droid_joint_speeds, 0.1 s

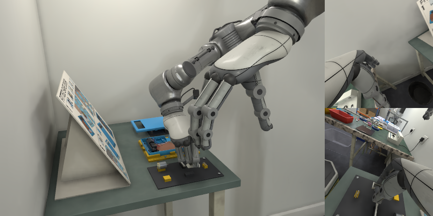R joints 36 46 -49 85 93 -60 -47, 587 -233 38, -18 5 -98, 25 97 0, 1, tips 18 38 122, 19 64 124, 7 47 70, -11 44 63. L joints 69 38 -62 93 -136 79 -113, 673 49 252, 0 0 -100, -100 0 0, 104, tips 9 10 133, 25 -112 135, 6 -113 135, -11 -113 131. Torso joints 856. Base. Camera 924 383 410, -36 -89 -29, -92 39 -4

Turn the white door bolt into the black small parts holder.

[-0.26, 0.32, 0.12, 0.45, -0.27, 0.41, 0.79, 1.00, 0.000, 0.000, 0.000, 0.000, 0.000, 0.000, 0.000, 0.000, 0.000, 0.000, 0.000, 0.011, 0.00, 0.00, 0.00, 0.00, 0.00, 0.00, 0.00, 0.00, 0.000, 0.000, 0.000, 0.000, 0.000, 0.000, 0.000, 0.000, 0.000, 0.000, 0.000, 0.000, 0.000, 0.000, 0.000, 0.00]
